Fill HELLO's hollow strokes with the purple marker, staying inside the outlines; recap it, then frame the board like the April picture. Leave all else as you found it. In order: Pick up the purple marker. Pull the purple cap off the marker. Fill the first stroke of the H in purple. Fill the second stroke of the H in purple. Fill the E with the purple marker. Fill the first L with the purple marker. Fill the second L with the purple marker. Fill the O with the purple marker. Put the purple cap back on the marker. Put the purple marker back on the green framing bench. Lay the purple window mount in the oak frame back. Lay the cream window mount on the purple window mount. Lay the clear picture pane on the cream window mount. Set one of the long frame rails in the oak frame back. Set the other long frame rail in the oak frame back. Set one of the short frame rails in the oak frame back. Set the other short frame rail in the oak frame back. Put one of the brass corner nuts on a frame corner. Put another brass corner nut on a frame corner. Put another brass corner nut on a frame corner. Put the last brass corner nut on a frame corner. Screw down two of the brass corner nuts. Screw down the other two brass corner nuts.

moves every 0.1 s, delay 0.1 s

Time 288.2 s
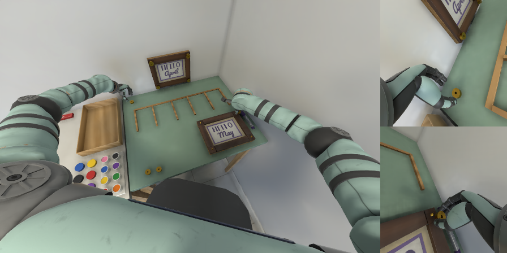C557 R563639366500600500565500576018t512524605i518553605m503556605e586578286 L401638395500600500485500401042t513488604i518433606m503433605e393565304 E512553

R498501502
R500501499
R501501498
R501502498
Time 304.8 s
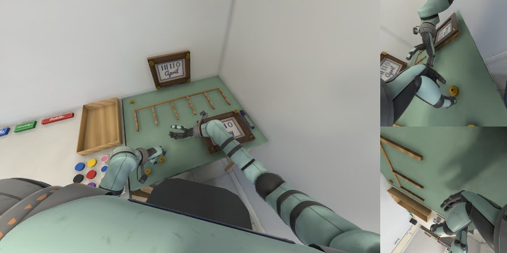C557 R474631329404475510474596493044t513511605i518568605m503568605e561611263 L460643299500600500435500424024t513486605i513435605m505463563e420615216 E512553

hold
L500499499
hold
L500499499
L500499499
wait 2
L502506500e494499501
L504513500e495498501
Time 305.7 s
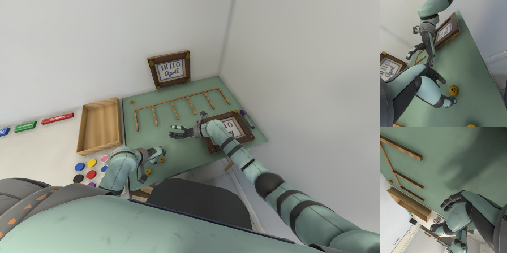C557 R474631330404475509474596494044t513511605i518568605m503568605e561611263 L460644299500600500435500424024t513486605i513435605m505463563e418615216 E512553

L503512499
L501508499
L501504499
hold
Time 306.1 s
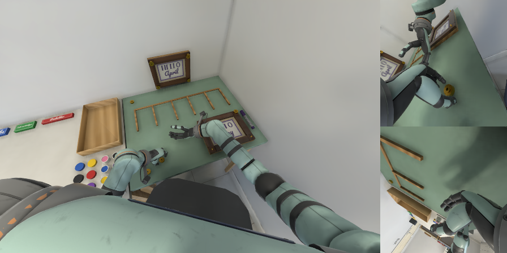C557 R474631330404475509474596493044t513511605i518568605m503568605e561611263 L461649299500600500435500424024t513486605i513435605m505463563e418615216 E512553

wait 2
Lt500494500i500505500
Lt500488500i500511500
Lt500498500i500503500
Lt500494499i500506499m500500499
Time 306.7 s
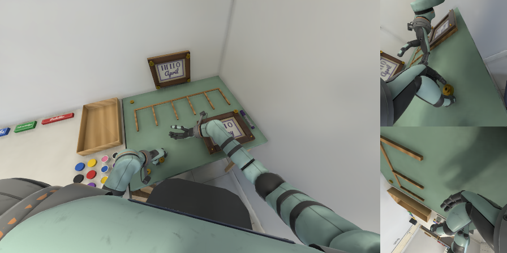C557 R474631330404475509474596494044t513511605i518568605m503568605e561611263 L461650299500600500435500424014t513479605i513442605m505463563e418615216 E512553

Lt501490498i501510498m500500497
Lt501488497i501511497
Lm500500497
Lt500490497i501509497m500500497
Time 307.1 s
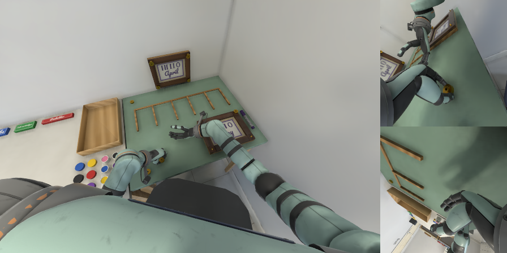C557 R474631330404475509474596494044t513511605i518568605m503568605e561611263 L461650299500600500435500424010t513477604i513445605m505463560e418615216 E512553

hold
Lm500500497
Lt501490498
hold
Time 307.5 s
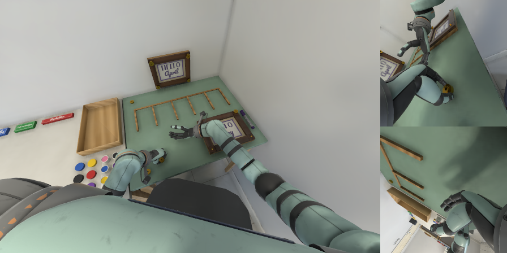C557 R474631330404475509474596494044t513511605i518568605m503568605e561611263 L461650299500600500435500424010t512477604i513445605m505463556e418615216 E512553

Lm500500498
hold
hold
L500492499m500499498
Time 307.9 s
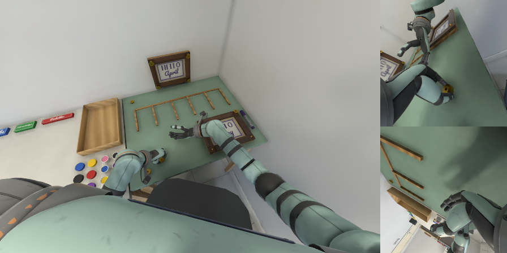C557 R474631330404475509474596494044t513511605i518568605m503568605e561611263 L461649299500600500435500424010t512477604i513445605m505463554e418615216 E512553

L500486499499500499500
L500482502499499497500
L499481505498497495500
L498484510496495491500
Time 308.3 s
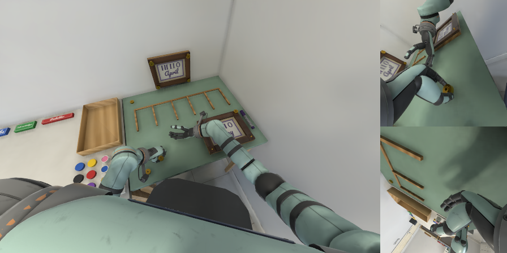C557 R474631330404475509474596494044t513511605i518568605m503568605e561611263 L461643300504600498436501423011t513477604i513445605m505462553e417616219 E512553

L497488514494494488500
L497490515493493486500e497504516
L497491515493493486500e498504514
L497491515494493486500
